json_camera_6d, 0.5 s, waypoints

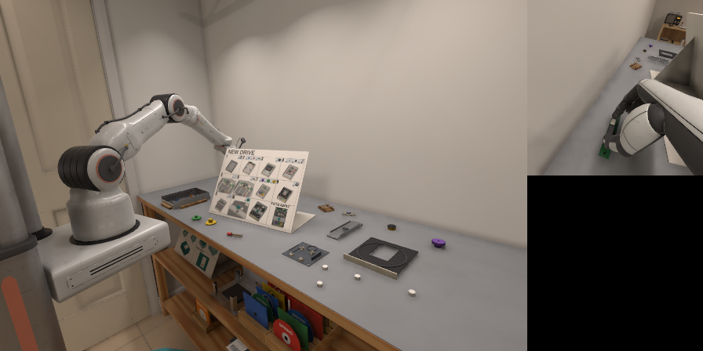R -10 45 1397, 34 77 53, 72 16 -68, 24, tips 21 35 177, 21 98 178, 9 63 90, -14 59 80, -31 59 73. Base. Camera 419, -7 -97 -23
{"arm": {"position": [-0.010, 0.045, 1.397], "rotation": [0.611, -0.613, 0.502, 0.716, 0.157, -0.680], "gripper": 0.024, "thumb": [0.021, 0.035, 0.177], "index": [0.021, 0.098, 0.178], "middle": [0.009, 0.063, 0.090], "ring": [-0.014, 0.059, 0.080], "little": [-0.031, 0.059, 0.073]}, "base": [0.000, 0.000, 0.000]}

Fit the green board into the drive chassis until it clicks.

{"arm": {"position": [-0.122, 0.020, 1.385], "rotation": [0.627, -0.604, 0.492, 0.699, 0.159, -0.697], "gripper": 0.009, "thumb": [0.022, 0.044, 0.175], "index": [0.023, 0.089, 0.176], "middle": [0.009, 0.064, 0.091], "ring": [-0.015, 0.061, 0.080], "little": [-0.031, 0.059, 0.074]}, "base": [0.000, 0.000, 0.000]}
